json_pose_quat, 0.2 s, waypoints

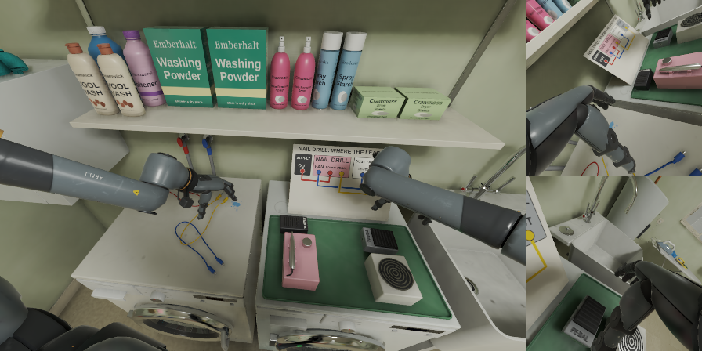R 650 -260 193, 0 0 -100, 14 -99 0, 96, tips 17 -21 118, 30 113 119, 6 115 120, -19 114 117. L 472 291 218, 0 1 -100, -88 47 0, 96, tips 17 13 122, 29 -106 123, 6 -107 125, -18 -107 121. Base. Camera 130 26 702, 71 23 -66, 31 -95 0
{"right": {"position": [0.650, -0.260, 0.193], "rotation": [0.002, -0.997, -0.072, -0.001], "gripper": 0.096, "thumb": [0.017, -0.021, 0.118], "index": [0.030, 0.113, 0.119], "middle": [0.006, 0.115, 0.120], "ring": [-0.019, 0.114, 0.117]}, "left": {"position": [0.472, 0.291, 0.218], "rotation": [0.001, -0.513, 0.859, 0.002], "gripper": 0.096, "thumb": [0.017, 0.013, 0.122], "index": [0.029, -0.106, 0.123], "middle": [0.006, -0.107, 0.125], "ring": [-0.018, -0.107, 0.121]}, "base": [0.000, 0.000, 0.000]}

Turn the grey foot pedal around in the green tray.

{"right": {"position": [0.649, -0.260, 0.193], "rotation": [0.001, -0.997, -0.071, -0.001], "thumb": [0.017, -0.021, 0.117], "index": [0.030, 0.114, 0.119]}, "left": {"position": [0.472, 0.292, 0.217]}}
